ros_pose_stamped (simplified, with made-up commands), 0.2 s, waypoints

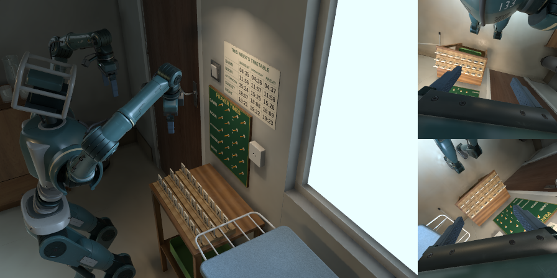R 396 -294 1261, 11 34 -93, 42 83 36, 110. L 285 47 1265, 0 0 -100, 0 100 0, 110. Camera -59 -1370 1930, 41 73 -55, 86 -50 -2
right_pose: {position: {x: 0.3963, y: -0.2944, z: 1.2613}, orientation: {x: 0.224, y: 0.957, z: 0.184, w: 0.015}}
right_gripper: {position: 0.1100}
left_pose: {position: {x: 0.2846, y: 0.0466, z: 1.2654}, orientation: {x: 0.000, y: 1.000, z: -0.001, w: 0.000}}
left_gripper: {position: 0.1100}

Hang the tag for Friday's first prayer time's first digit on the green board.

right_pose: {position: {x: 0.4036, y: -0.2910, z: 1.2540}, orientation: {x: 0.330, y: 0.902, z: 0.278, w: -0.010}}
left_pose: {position: {x: 0.2846, y: 0.0465, z: 1.2654}, orientation: {x: 0.000, y: 1.000, z: -0.001, w: 0.000}}
